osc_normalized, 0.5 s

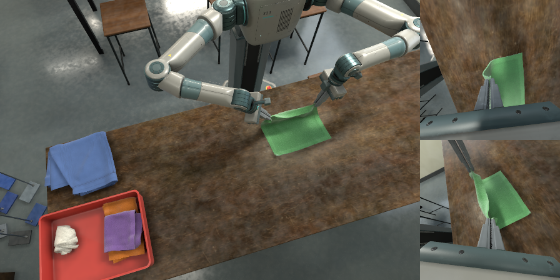R 517 -168 128, 0 56 -83, 85 -44 -30, 2. L 520 81 130, 0 -14 -99, 100 -1 0, 4. Base. Camera 1034 -548 1238, -40 8 -91, 28 96 -4

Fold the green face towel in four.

[0.050, 0.011, 0.006, -0.002, 0.029, 0.001, 0.97, 0.032, 0.010, 0.007, -0.002, 0.030, 0.005, 0.97, 0.000, 0.000, 0.000]
